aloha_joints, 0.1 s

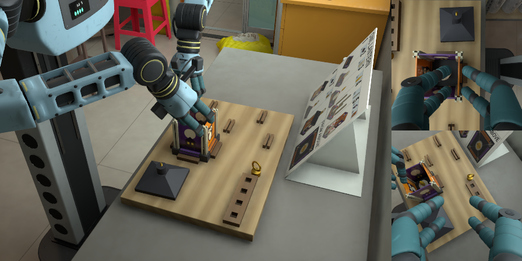R joints 60 66 -66 122 -97 61 -100, 456 -150 247, 25 46 -85, 88 -47 0, 36, tips 19 -26 131, 19 26 131, -19 26 131, -19 -26 131. L joints 78 40 -101 122 -107 56 -96, 355 9 164, 2 -39 -92, -100 -1 -2, 15, tips 19 15 131, 19 -15 131, -19 -16 131, -19 15 131. Torso joints 757. Base. Camera 736 -826 798, -30 72 -62, 93 36 -3
[1.368, 0.693, -1.769, 2.124, -1.865, 0.975, -1.667, 0.13, 0.019, 0.015, 0.131, 0.019, -0.015, 0.131, -0.019, -0.016, 0.131, -0.019, 0.015, 0.131, 1.045, 1.153, -1.156, 2.123, -1.691, 1.073, -1.753, 0.33, 0.019, -0.026, 0.131, 0.019, 0.026, 0.131, -0.019, 0.026, 0.131, -0.019, -0.026, 0.131, 0.757, 0.000, 0.000, 0.000]

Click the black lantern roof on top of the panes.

[1.400, 0.913, -1.730, 2.209, -1.808, 0.965, -1.663, 0.14, 0.019, 0.015, 0.131, 0.019, -0.016, 0.131, -0.019, -0.016, 0.131, -0.019, 0.016, 0.131, 0.928, 1.219, -1.235, 2.266, -1.926, 0.986, -1.534, 0.33, 0.019, -0.026, 0.131, 0.019, 0.027, 0.131, -0.019, 0.027, 0.131, -0.019, -0.026, 0.131, 0.757, 0.000, 0.000, 0.000]
